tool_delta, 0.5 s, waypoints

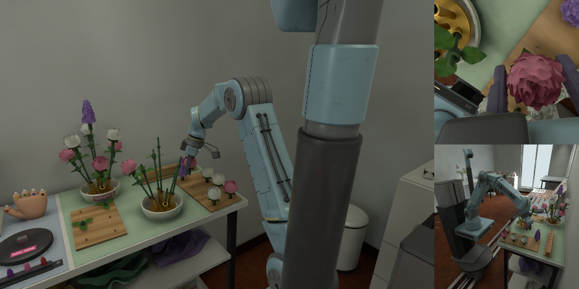R -108 418 893, -29 95 -8, 12 12 99, 51. Base. Camera 534, 0 35 94, 100 0 0

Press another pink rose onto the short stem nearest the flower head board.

R534457438530515519490 B500500500
